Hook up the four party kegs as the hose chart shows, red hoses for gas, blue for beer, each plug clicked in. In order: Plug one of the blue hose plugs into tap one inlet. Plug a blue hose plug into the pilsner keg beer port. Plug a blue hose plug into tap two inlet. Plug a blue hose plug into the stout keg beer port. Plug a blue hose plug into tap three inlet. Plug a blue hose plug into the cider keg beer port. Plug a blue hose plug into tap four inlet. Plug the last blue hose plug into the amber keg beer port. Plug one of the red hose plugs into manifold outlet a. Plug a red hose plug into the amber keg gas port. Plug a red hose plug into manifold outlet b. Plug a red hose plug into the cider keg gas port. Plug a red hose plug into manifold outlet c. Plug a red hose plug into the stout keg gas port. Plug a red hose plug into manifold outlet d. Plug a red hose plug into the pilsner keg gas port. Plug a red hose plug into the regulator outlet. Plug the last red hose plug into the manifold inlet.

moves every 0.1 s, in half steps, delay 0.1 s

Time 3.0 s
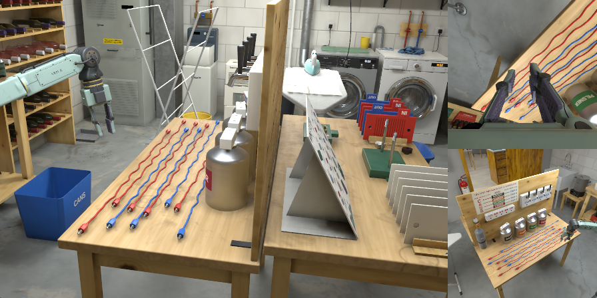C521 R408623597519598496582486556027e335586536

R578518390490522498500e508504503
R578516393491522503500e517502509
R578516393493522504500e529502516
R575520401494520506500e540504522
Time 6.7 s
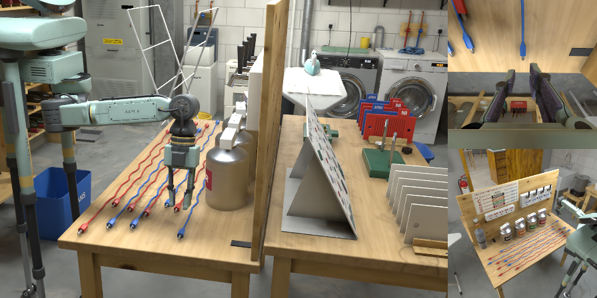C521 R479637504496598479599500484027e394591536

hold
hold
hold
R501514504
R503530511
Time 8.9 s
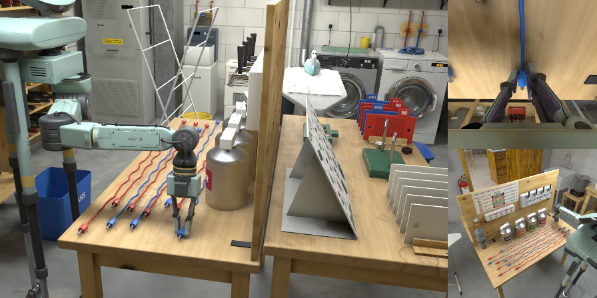C521 R480661509498598480599499486016e392603534

hold
hold
hold
R499494501
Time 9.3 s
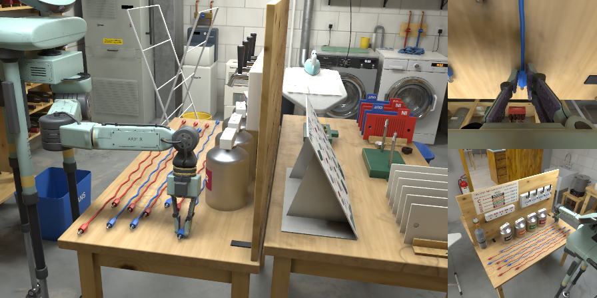C521 R480661509498598480599499486015e392603534

R497480503501498501500
R494452508504496499500
R486430514509492497500
R477408522514488498500e472462499
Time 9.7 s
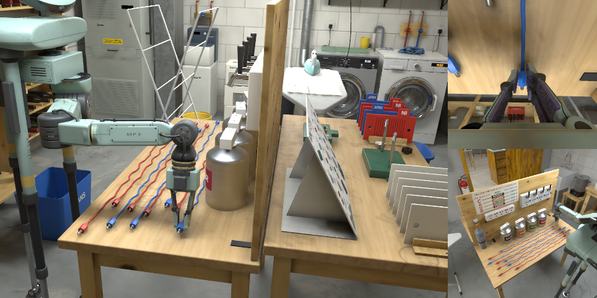C521 R479655510498598481599499488015e391601534

R470394529518486496500e467456501
R468390539521482493500e467460501
R466392549526480492500e463466502
R466400563529476489500e457456505
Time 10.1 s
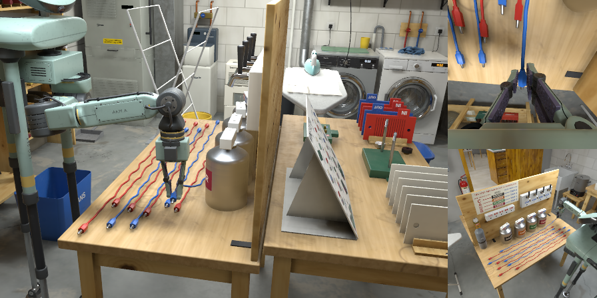C521 R474637516503600492600497497015e384594534

R467412578533474485500e456468503
R468420591537472481500e452482502
R468426597542472480500e452490502
R468428602542470477500e450504500
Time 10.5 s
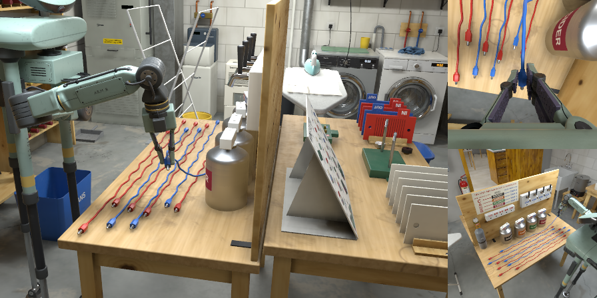C521 R466616533514597518597483515015e375587534

R468428605540472476500
R469426607540472473500
R468426605540472470500
R468428602539474468500e478550494
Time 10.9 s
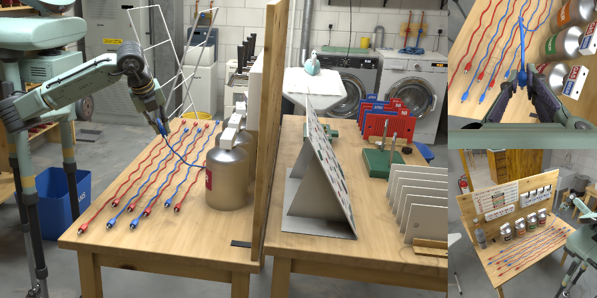C521 R460601554525585546588460526015e366591534

R473430603538474467500e493562493
R489434599536476466500e514570492
R510446592533476463500e534572492
R542462582529476461500
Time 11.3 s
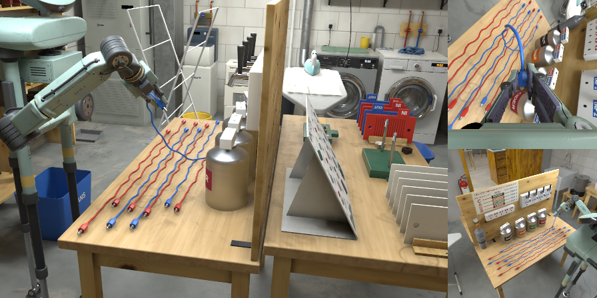C521 R456587575533564569571435527015e364602532

R569474575524476458500
R595484567521478455500e589558504
R607490563518480452500
R613494558517484454500
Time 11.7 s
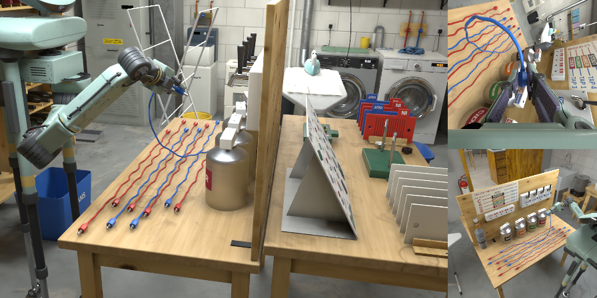C521 R470582589535542583544414525015e378614532

R616496555517488454500
R618500543514492459500e597544532
R618502528511494465500e591528535
R617504510511496473500e585510535
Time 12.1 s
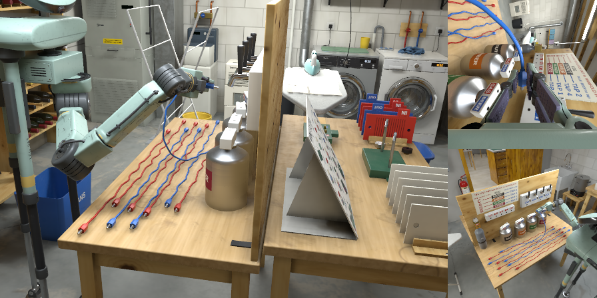C521 R490581599537524590517403519015e399625537

R613508497509498480500
R596506488506500489500
R577504488503502494500
R551502490
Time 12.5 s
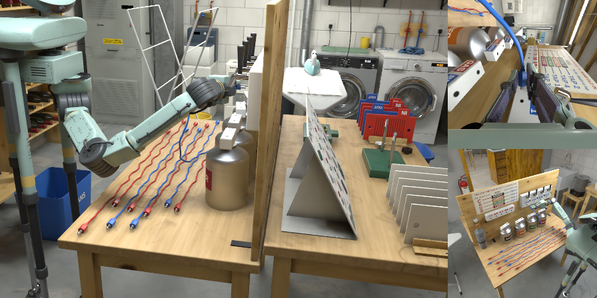C521 R515582599536513592501401513015e416626545

R530502494
hold
hold
hold
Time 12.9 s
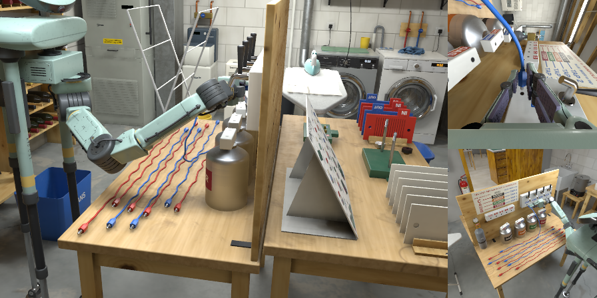C521 R520583598537513592501401513015e422624548

hold
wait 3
R508500500
R517500500500500497500
R518500499
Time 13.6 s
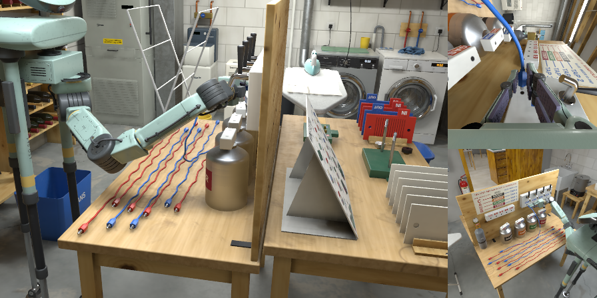C521 R521583598537513592501401513015e422624548

R516500499
R513500496
R511500497
R510500499
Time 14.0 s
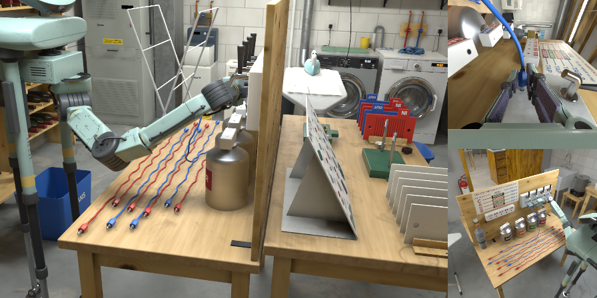C521 R524583598537512592500401513015e425623549

R508500500e501488499
Re499494499
R503500500500502500500
R503500500
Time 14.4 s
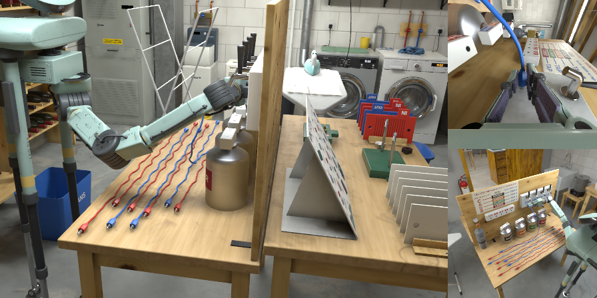C521 R525583598537512592500401513015e425621549

hold
hold
R507500499
R511502497
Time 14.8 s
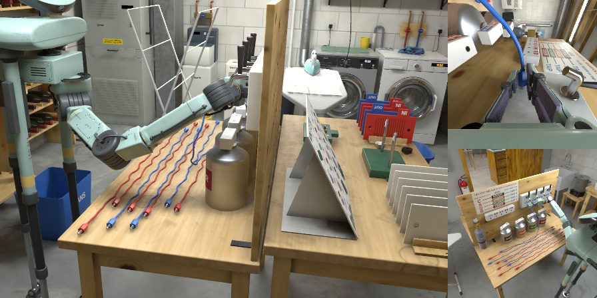C521 R525583598538512592500401513015e425621549

R516502496
R517502498501504501500
R516502496
R520504495
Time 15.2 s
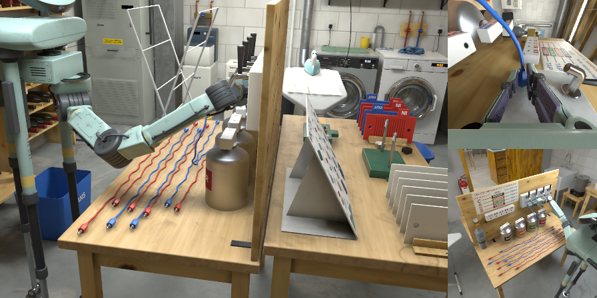C521 R527583597538512592500401513015e426621550

R521504493500506500500
R524506494
hold
hold
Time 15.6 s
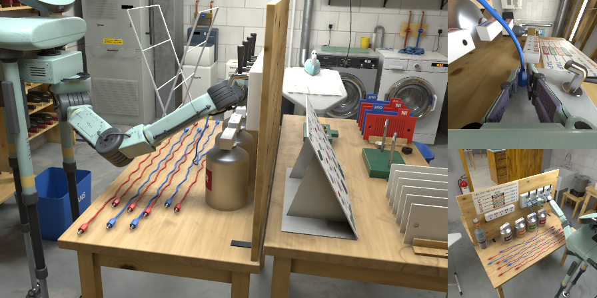C521 R528583597537512592500401513015e427620551

R509502497500504500500
R503502500500502500512
R501500501
R501500501500502500500
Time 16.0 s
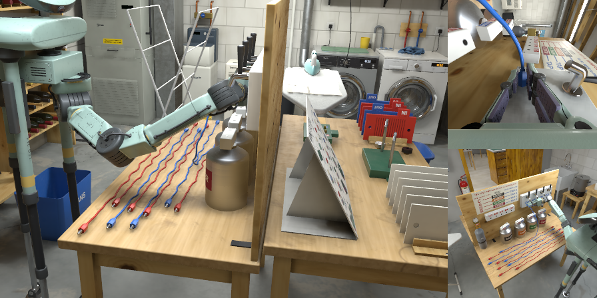C521 R528583597537512592500401513015e428620551

hold
hold
R500500500500500500500
hold
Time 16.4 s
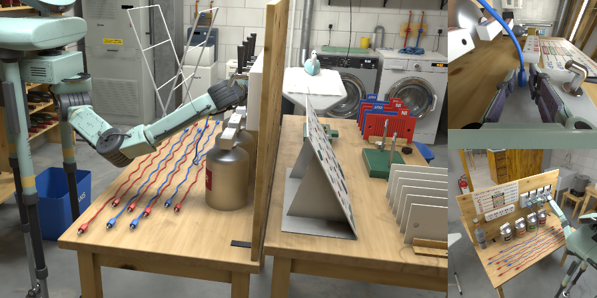C521 R528582597538512592500401513027e428620551

hold
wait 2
R493500493
R485498484
R467494474499500499500
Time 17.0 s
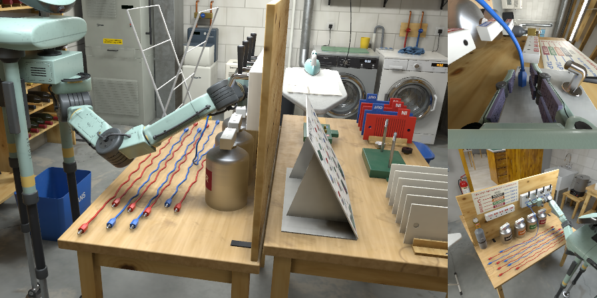C521 R527583596537512592500401513027e427620551

R447490468496500496500e462502472
R420486468490498493500e440506463
R400482479485496490500e434508463
R384482494481494485500e426510463
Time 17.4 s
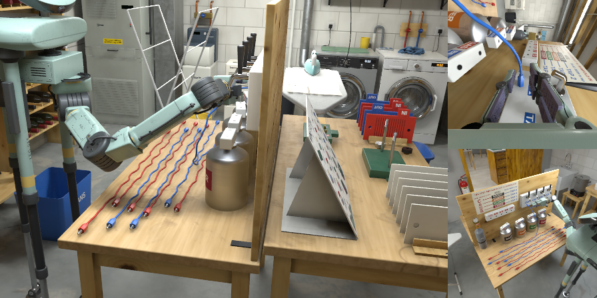C521 R518581591538514591497401516027e419621546

R381484508476494484500e427508467
R393494530471492484500e440500474
R414506552466488485500e459492483
R440522582459486486500e483480491
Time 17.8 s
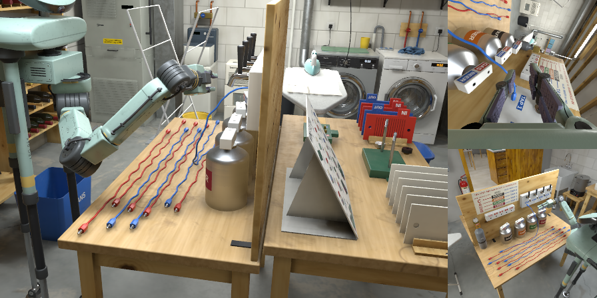C521 R492578594537527589485408535027e405623539

R464536601456484486500e506466497
R477544615452482488500
R483548621449480487500
R486550624448478489500e555432517
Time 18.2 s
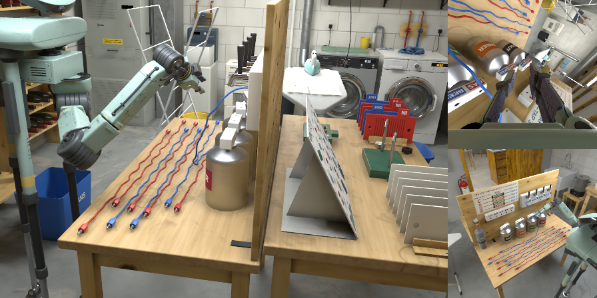C521 R485585614531551580471425559027e404617538

R486550624449476490500e562422527
R486548621454474492500e568422537
R487548623455472493500e582420554
R494548622456472495500e587420569
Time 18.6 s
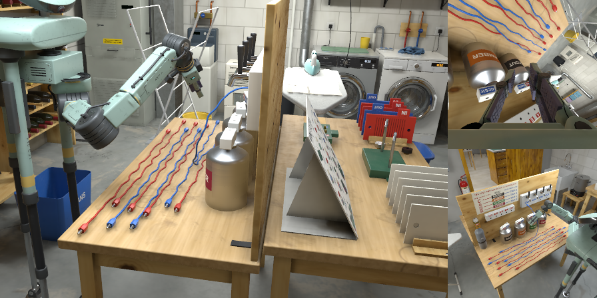C521 R482596640523574563455451575027e416602543

R503548619461472493500e587428580
R517548616465470492500e591440596
R531546611470470492500e588458604
R545546611476468492500e584474611
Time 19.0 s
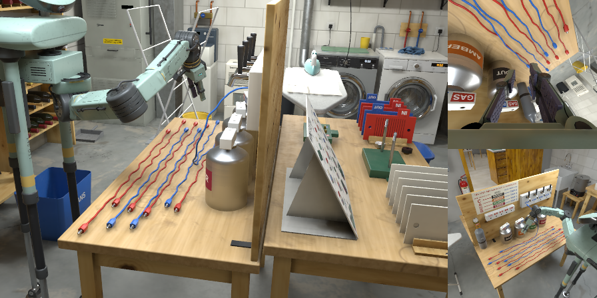C521 R483606664516589544437475574027e435587560

R552546610480468494500e576484618
R555546610482468492500e569494622
R557546612482466492500e560500630
R555546610483466494500e550506634
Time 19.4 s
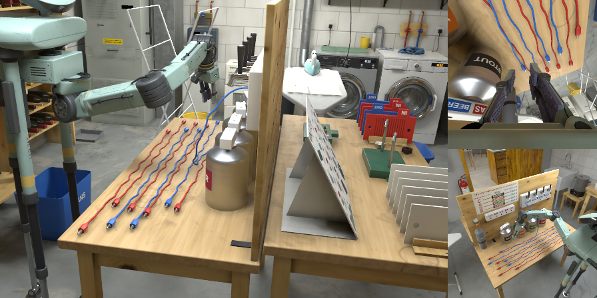C521 R494615687510594532421488560027e451583584

R557546609483466494500e540510641
R554550603485468495500e530516642
R550556596483468497500e518522640
R539560576484472498500e507524618
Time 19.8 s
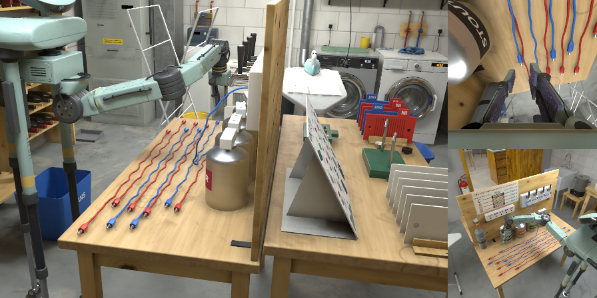C521 R505625709506597522408496539027e460585614

R528560556487478498500
R518550527493486498500
R508538512496492498500
R504520502
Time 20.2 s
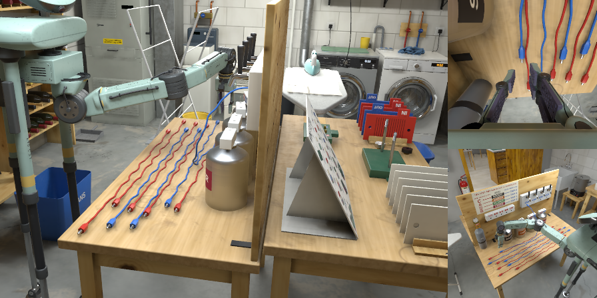C521 R509636719503599514403499525027e461590634

R503508500
R501502499
hold
R499504499
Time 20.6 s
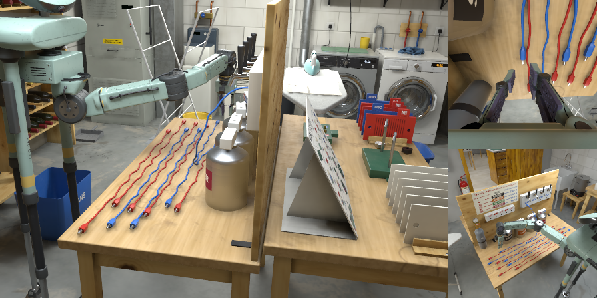C521 R510638719504599514403500525027e461591635

R499520496496500501500
R497540489491500503500
R496568484489500503500e504524502
R495584480489500503500e506528497
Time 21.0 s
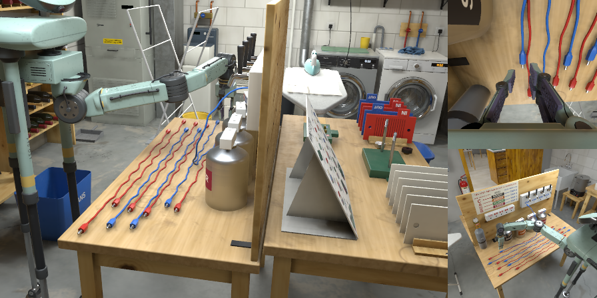C521 R509643718503599510403500525027e461593635

R495580486491498503500
R499562493
R499538499499500501500
R501520499500500500495
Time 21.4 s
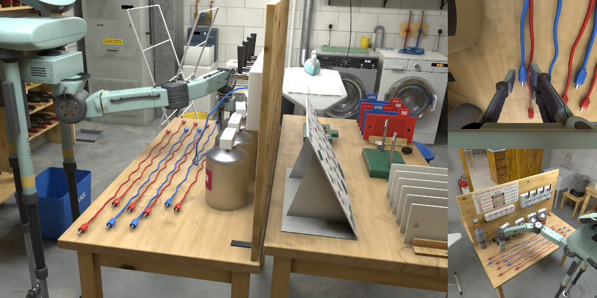C521 R509658716501600505403500524027e462599634

R510508496
R517504492501500499500
R521502491503502500500
R521504491504500499500
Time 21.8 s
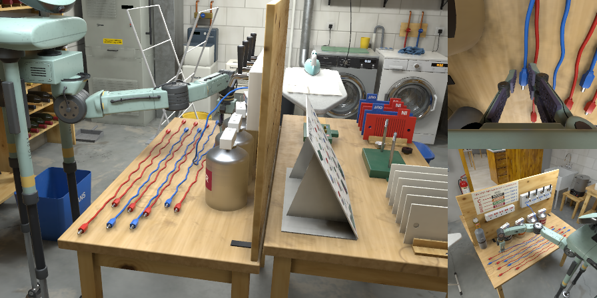C521 R511660715502600506403500524022e462601634

R511510495507500499500
R503512497509500497500
R500510500509500497500
hold
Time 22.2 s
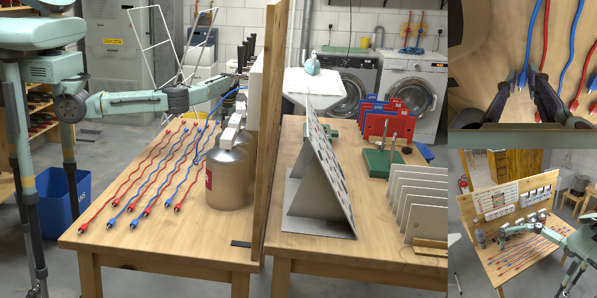C521 R513661714503599511403500524022e463603631

R499502501500500500500
R499504501500500500478
R499502501500500500500
hold
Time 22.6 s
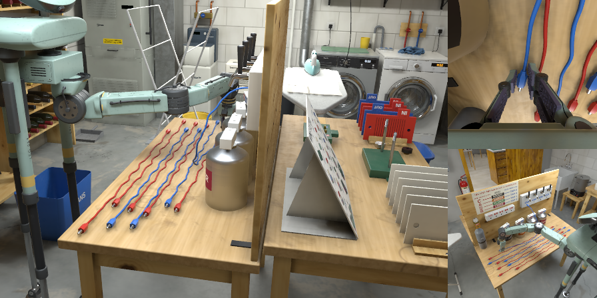C521 R513661714503599512403500524020e463603630

hold
hold
hold
hold
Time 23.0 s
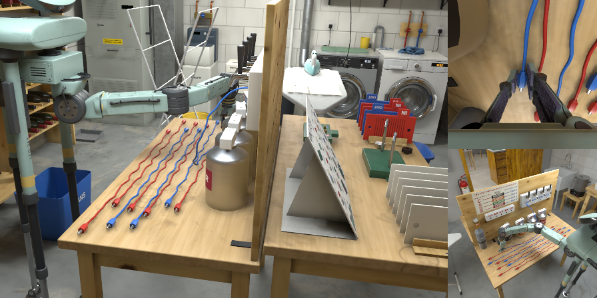C521 R513661714503599512403500524018e463603630

hold
R500492500499500499500
R499480499497498497500e497480497
R490460496495492491500e497466491
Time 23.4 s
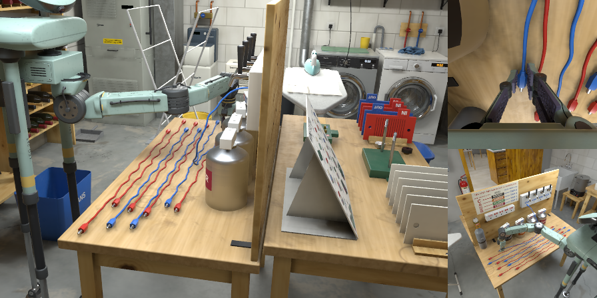C521 R513661714503599511403500524017e463603630

R483442488492486486500e495454477
R477426475489478480500e494444464
R476418460485474476500
R473418440482470476500
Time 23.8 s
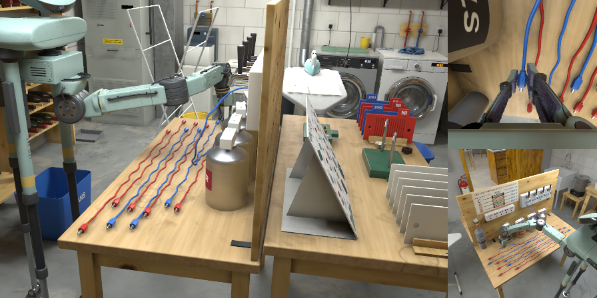C521 R510650711512599507402511515017e462594626

R471420423481470477500
R475426407481470480500e475436419
R478430402479470484500e470444416
R478430399478470485500e472470416
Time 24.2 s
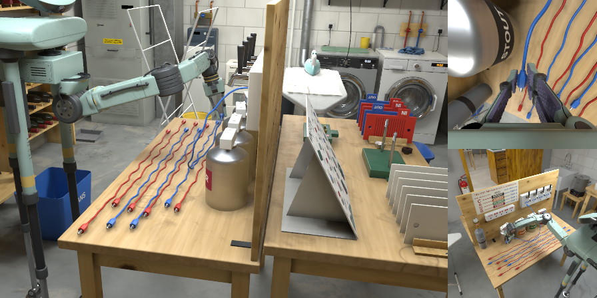C521 R504632694530595499405530489017e458581611

R477428395476472484500e468478414
R478430396476474484500e460466417
R479426393476472484500e448456417
R478428396475472485500e450470421
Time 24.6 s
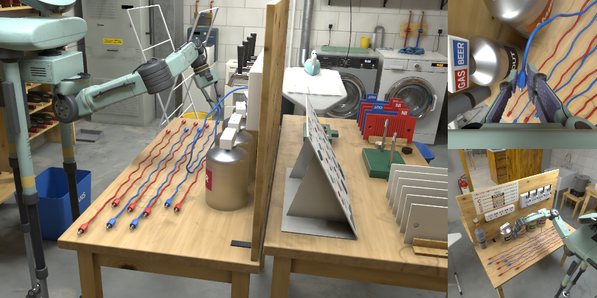C521 R500620675541591493413537468017e451574593

R481434396472474485500e457494425
R484440394468478481500
R490444391465478478500
R494450390464480474500
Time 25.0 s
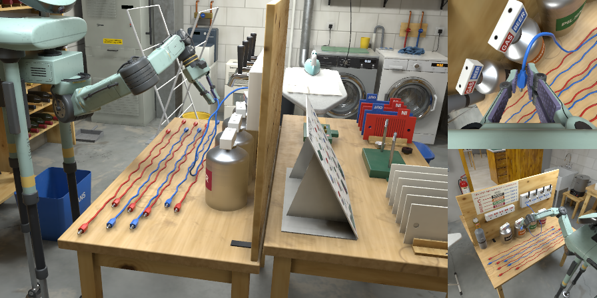C521 R495605651556581484428539443017e441571577

R497456390461482471500
R500460390458484471500e415482431
R498460391455486471500e422502430
R498462391457488472500e430524432
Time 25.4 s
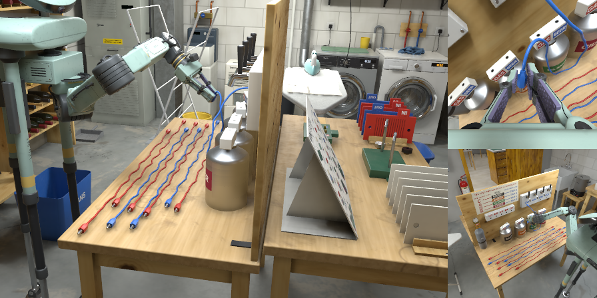C521 R495597632572565474442535426017e426567561

R498462391457490472500
R501462388454492472500
R504464397455494473500e411522447
R521476411460496478500e443542458
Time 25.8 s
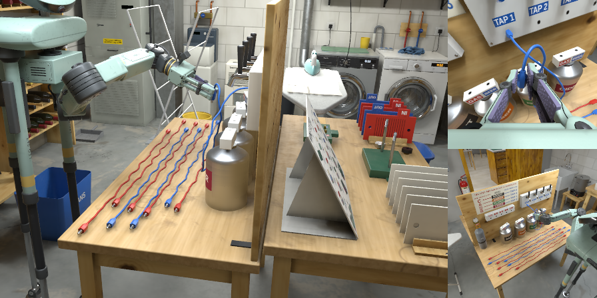C521 R495588607586536463455517412017e408571548

R541492425462498481500e467538471
R562510446471498484500e492522488
R569522465478498488500
R561530483486498494500
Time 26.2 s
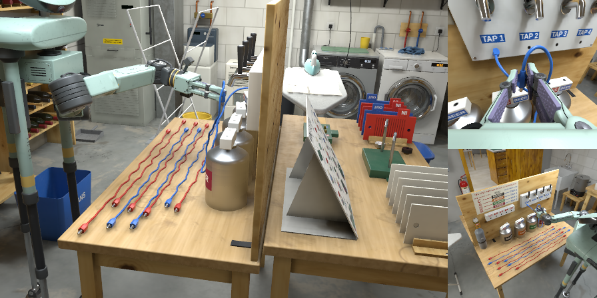C521 R502586594590517459458502409017e400578542

R547534491
R528528498499500499500
R513518499
R504510502
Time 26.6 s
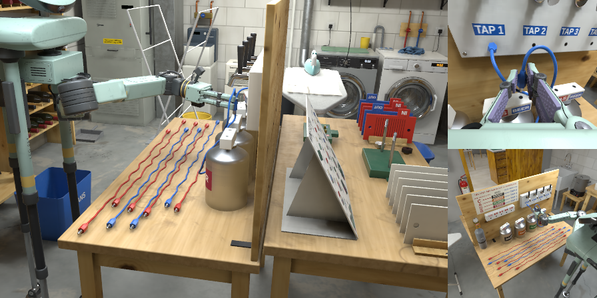C521 R512592591590511458458498409017e405580542

hold
hold
hold
hold
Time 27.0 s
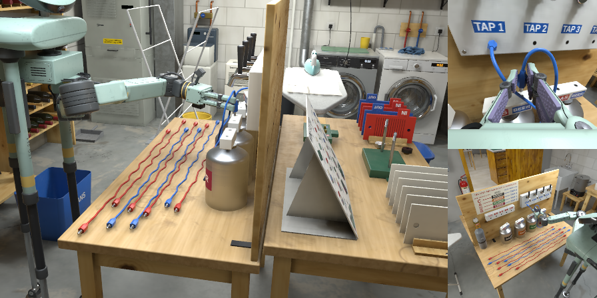C521 R513593591590511458458498409017e406581543

hold
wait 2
R500508500496500501500
R500516500491500503500
R500518500
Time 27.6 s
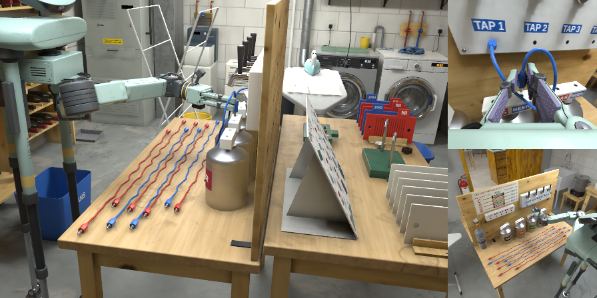C521 R513594591590511458458496409017e406581543

R500516500
R500514500
R500512500
R500510500
